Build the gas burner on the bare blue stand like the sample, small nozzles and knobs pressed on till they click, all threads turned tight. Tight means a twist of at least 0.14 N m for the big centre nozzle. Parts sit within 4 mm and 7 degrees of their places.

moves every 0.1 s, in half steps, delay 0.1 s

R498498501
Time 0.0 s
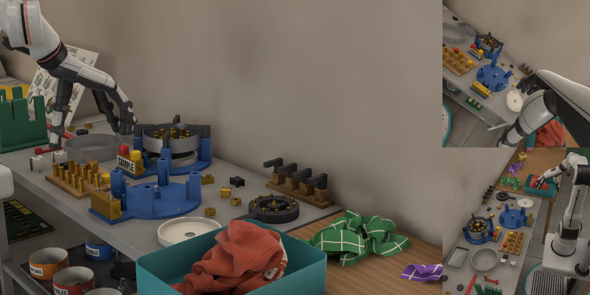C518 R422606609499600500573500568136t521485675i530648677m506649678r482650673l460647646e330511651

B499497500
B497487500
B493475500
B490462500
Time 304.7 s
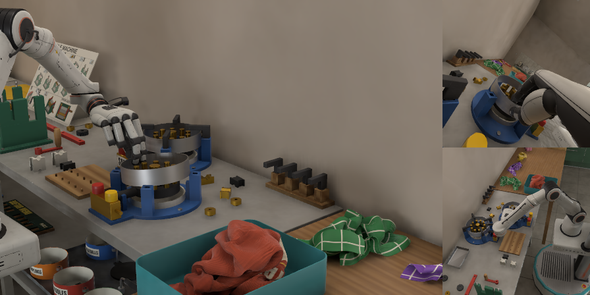C518 R436651695534585459551447432000t521556676i533575679m508576677r486561579l469559572e368554660

R500422497
R499414496
R500408497500500500500
R499414496502500503500
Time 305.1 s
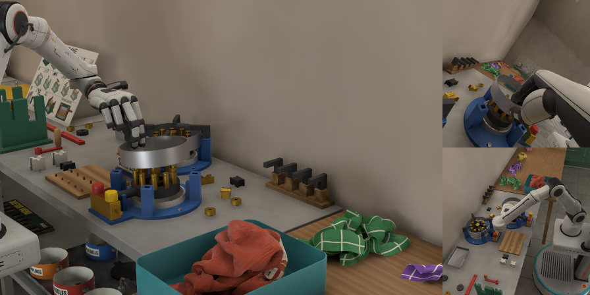C518 R436634696534585459551447432000t521556676i533575679m508576677r486561579l469559572e366547652

R503446493509500509500
R504488492515500511500
R503538493511500509500
R499568496506500505500
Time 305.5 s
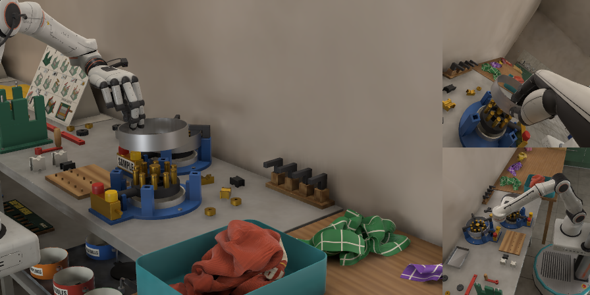C518 R437626695527590467555457428000t521556676i533575679m508576677r486561579l469559572e366544647

R499566496
R500544497
R499520498t502524491i497485494m500488494
R499506498
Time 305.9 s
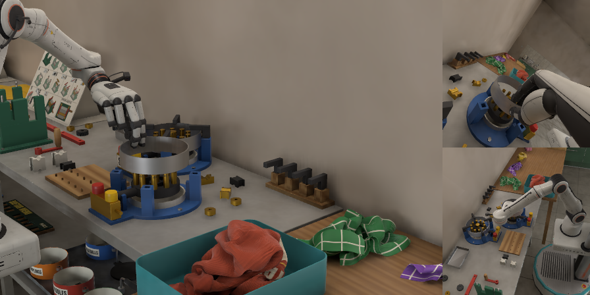C518 R437639695526591468555459427000t521556676i533575679m508576677r486561579l469559572e367546650

hold
hold
hold
R499498496506500501500
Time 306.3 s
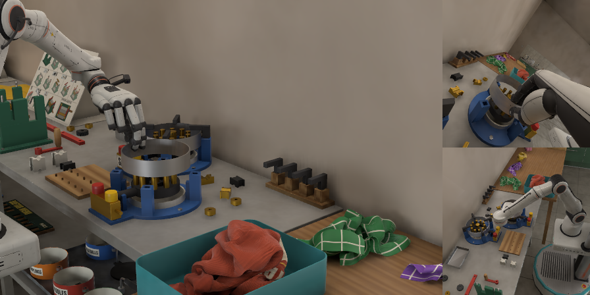C518 R436640695526591468555459427000t521556676i534574678m509576678r486561579l469559572e367546650

R498498494510500503500
R498504494509500506500
R501512494508500504500
R503516493504500502500
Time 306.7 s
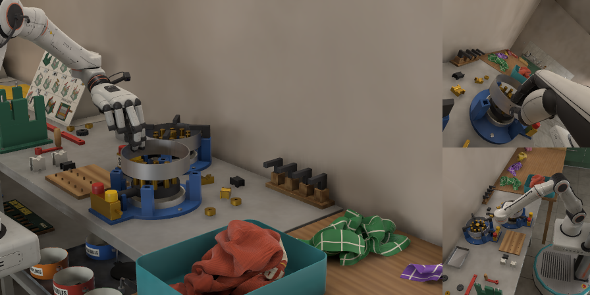C518 R436641695523594474556466425000t521556676i534574678m509576678r486561579l469559572e367544647

R503516490
R501520492
R500522497
R501520502
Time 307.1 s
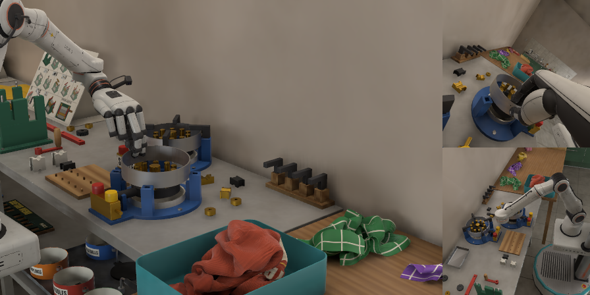C518 R436646694522594475557467424000t521556676i534574678m509576678r486561579l469559572e368545648

R500518503
R498518501
R498518501
hold
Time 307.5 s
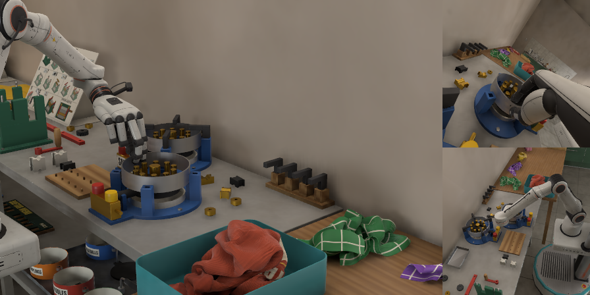C518 R437650695522594475556467424000t521556676i534574678m509576678r486561579l469559572e368546650

hold
R499500498
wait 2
R499500496t503524491i497486494
R498504494501500502500t502518494i498490496m499491496
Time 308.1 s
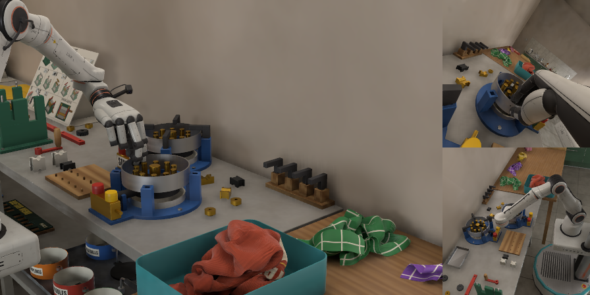C518 R436651695522594475556467425000t521557676i534574678m509576677r486561579l469559572e368547651

Rt501506498i499497498m500497498
Rt500499500i499501500m500501500
R499502496i499501500m500501500
Rt500498500i499501500m500501500
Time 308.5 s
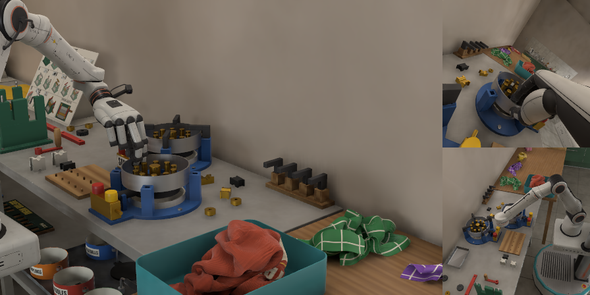C518 R436652695521595475557467424000t521555676i534576679m510578678r486561579l469559572e368547651

Rt500498500i500502500m500502500
Rt500494500i500507500m500505500r500499502l500499502
Rt500493500i500508500m500505500l500500504
Rt500496500r500497508l500499505
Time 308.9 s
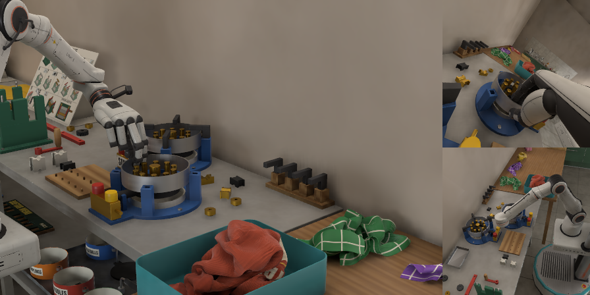C518 R436652695521594475557467424006t521552676i533579678m510581678r486560580l469559573e368547651

Ri500502500r500498506l502496506
R499494498m499501500l501497507
R499474498r500500503l501499505
R505450497t500498501i500503500m500503500r500500503l501500503
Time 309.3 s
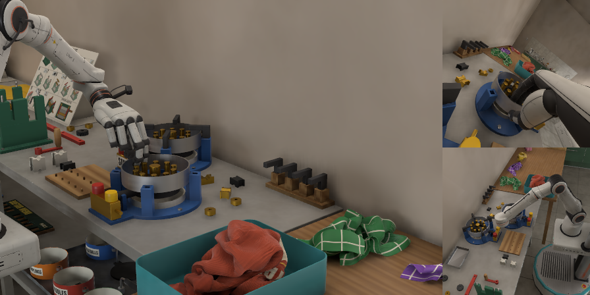C518 R436651695521594475557467424015t521548676i533584678m509584678r486558587l469555582e368546650

R521436492502500499500t500494501i500507500m500507500r500500503l501500502
R545438483504500499500t500494500r500500503
R572462477507498500500r500500503
R593486469509498499500r500500503
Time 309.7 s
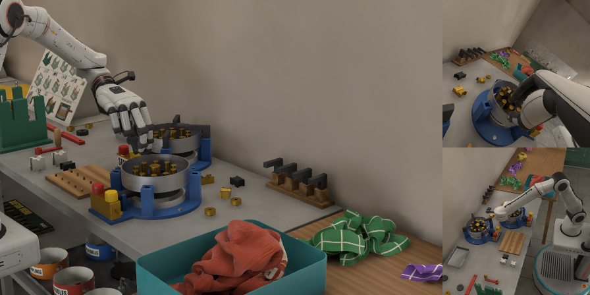C518 R443639693522595478557469424027t521542677i533591678m509591678r486558592l470556584e369543644

R600500464509500496500
R600500464509498496500
R601500466509498496500
R601502466509498496500
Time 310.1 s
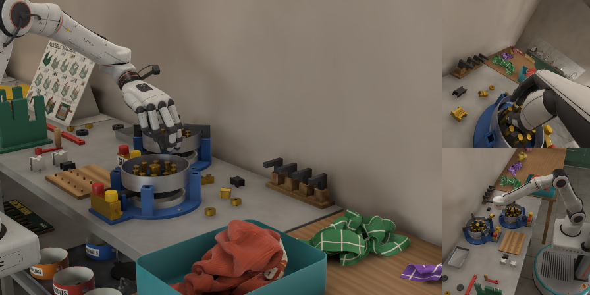C518 R464639687522596484558474423028t521542676i533591678m509591678r486557594l470556584e376543640

R602502465511498495500
R601500463511498495500
R601500466511498495500
R601502466509498496500
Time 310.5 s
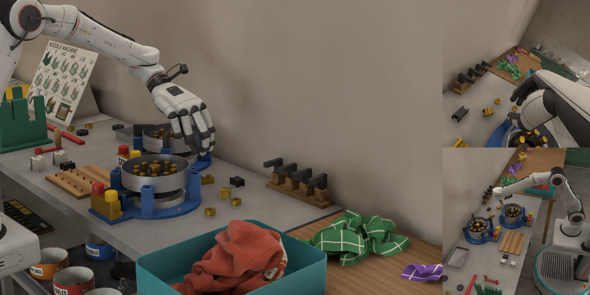C518 R486639680524597492558479421028t521542676i533591678m509591678r486557594l470556584e384545638

R601500466509498496500
R601500466511498495500
R601500466511496495500
R601502466509496496500
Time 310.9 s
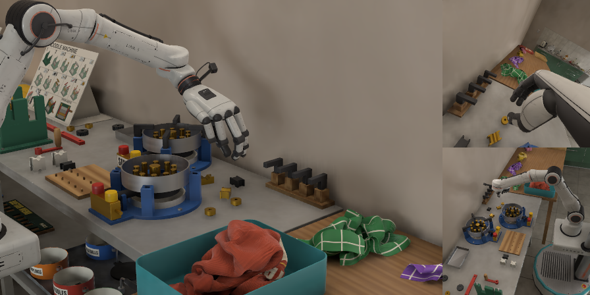C518 R506639675525597498559483421028t521542676i533591678m509591678r486557594l470556584e391548637

R599502467509498496500
R601502466511498495500
R599500467511498495500
R599500467511496495500
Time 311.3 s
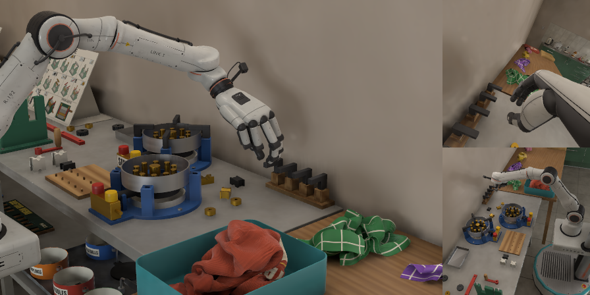C518 R528640668526596505560488421028t521542676i533591678m509591678r486557594l470556584e402555635

R597504468509496496500
R590508468509498496500
R561514479507498495500
R529518492
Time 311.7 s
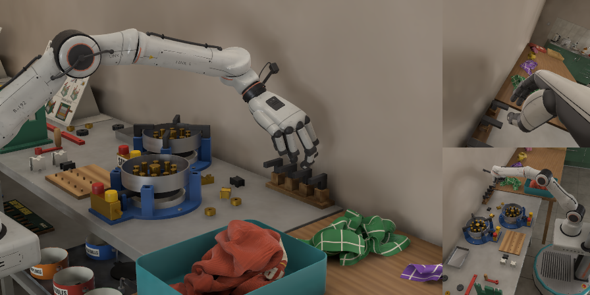C518 R549641662527596512562493421028t521542676i533591678m509591678r486557594l470556584e415566633

R509514499502500496500
R501508502
hold
hold
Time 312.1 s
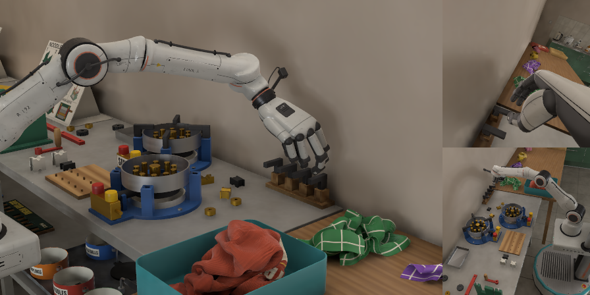C518 R553644661528595514562493422028t521542676i533591678m509591678r486557594l470556584e417569632

hold
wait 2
R496498501
hold
R497498502
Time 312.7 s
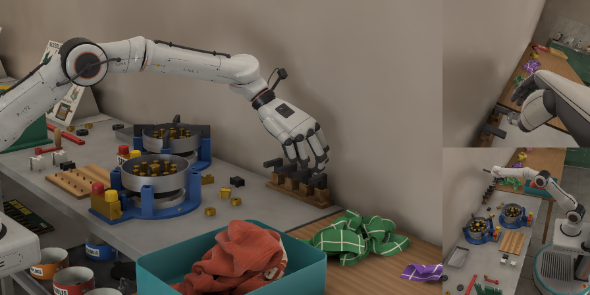C518 R553644661528595514562493422028t521542676i533591678m509591678r486557594l470556584e417569633

hold
hold
hold
R506518505500494500500
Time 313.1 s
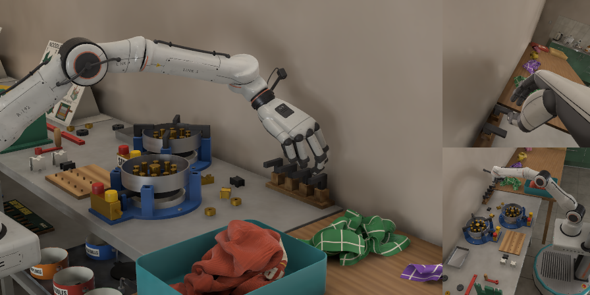C518 R553644661528595514562493422028t521542676i533591678m509591678r486557594l470556584e417569633

R514538512500490500500
R511546509
R505536504
R499520498
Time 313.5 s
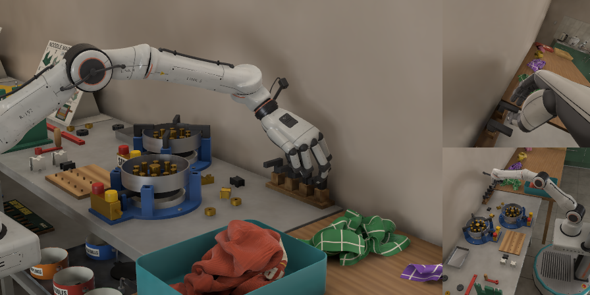C518 R555653663527595515565493425028t521542676i533591678m509591678r486557594l470556584e420573634

R497506500
R497498500
Rt500503500i500496500m500497500
Rt500505500i500494500m500495500
Ri500494500m500495500
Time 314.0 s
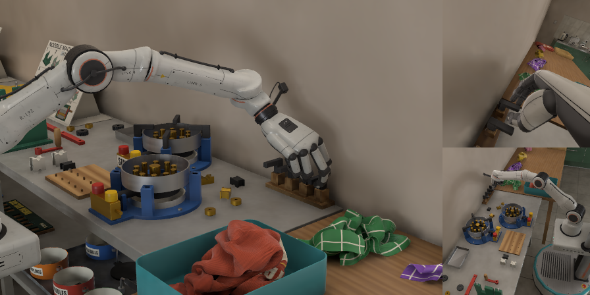C518 R555654663528595515565493424025t521543676i533589678m509590678r486557594l470556584e420573634

Rt500504500i500494500m500495500
Rt500504500i500494500m500495500
Rt500504500i500493499m500495500
Rt500504500m500495500
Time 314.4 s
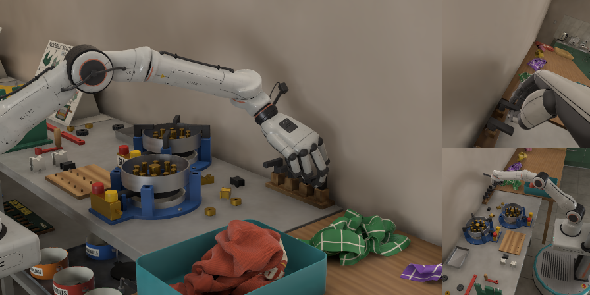C518 R555654663528595515565493424012t521548677i534582679m509583678r486557594l470556584e420573634

Rt500499500i500499499m500495500
Rt501506498i499496498m500498498
Rt502518494i498491497m500494496r500500496l500500497
Rt503529490i497486495m499490494l501500496
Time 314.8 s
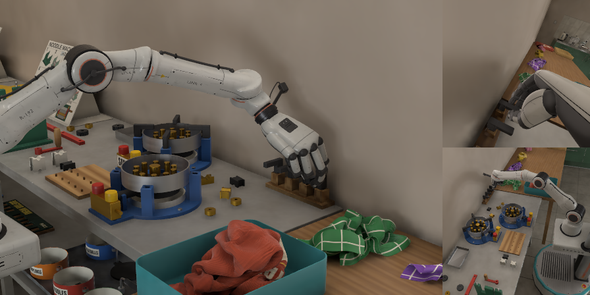C518 R555654663528595515565493424011t521548677i534581678m509579678r486557594l470556584e420573634

Rt503530489i497484495m499487494r500500496l501501496
Ri497484494r500500496l501501496
Rr500500496
Rr500501496l500501497
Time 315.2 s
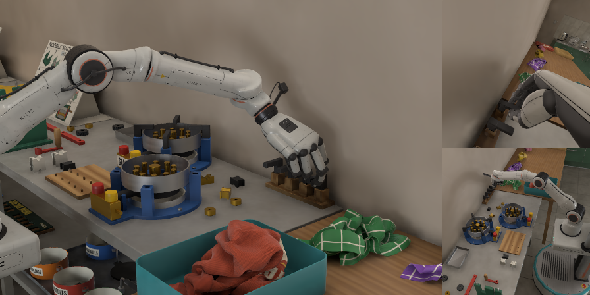C518 R555654663528595515565493424008t521550676i534580678m509580677r486557588l470557579e420573634

Rr500501496l500501497
hold
R497492500r499501496l500501497
R497472500
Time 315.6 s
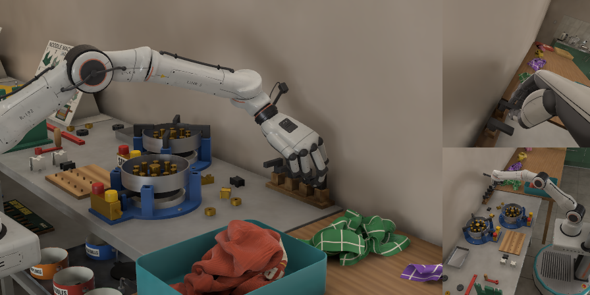C518 R555654663528595515565493424008t521550676i534579678m509580677r486558583l470558575e420573634

R497444500
R497418500r500502498l500501499
R494410499
R478414501500504500500
